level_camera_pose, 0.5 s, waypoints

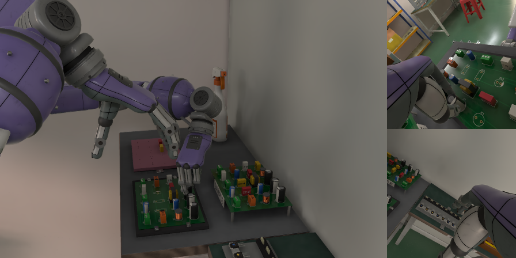R -97 261 576, 0 100 0, 99 0 15, 96, tips 15 -12 123, 21 106 124, 4 106 125, -13 107 122. L -17 503 872, 0 100 -2, 32 2 95, 7, tips 14 -32 123, 16 -62 125, 7 -45 63, -10 -43 56. Base. Camera 546, 0 37 93, 100 1 0
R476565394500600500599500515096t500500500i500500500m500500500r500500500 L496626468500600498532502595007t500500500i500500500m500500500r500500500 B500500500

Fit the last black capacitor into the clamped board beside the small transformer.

L496625468500600499532501595017t501508500i499492500m500500504r500502504
